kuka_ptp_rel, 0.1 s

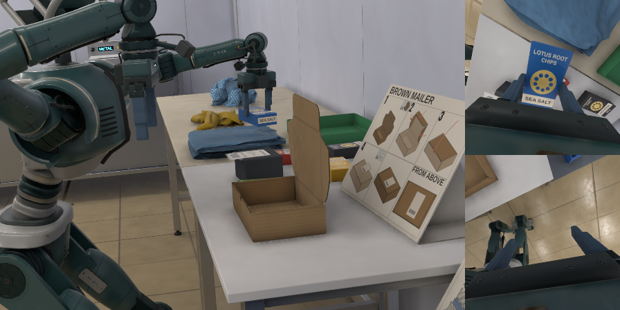R joints 28 116 2 117 -54 105 -154, 269 -398 1093, 0 0 -100, 0 -100 0, 110. L joints 102 64 -90 77 -88 104 -51, 484 456 962, -4 3 -100, 90 43 -3, 64. Torso joints 306. Base. Camera 443 -1549 1302, -2 97 -23, 100 1 -7

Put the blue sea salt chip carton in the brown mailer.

L: PTP_REL {A1 -0.68, A2 -0.98, A3 0.53, A4 3.89, A5 0.89, A6 -0.10, A7 -0.50}
L: GRIP(61.0)
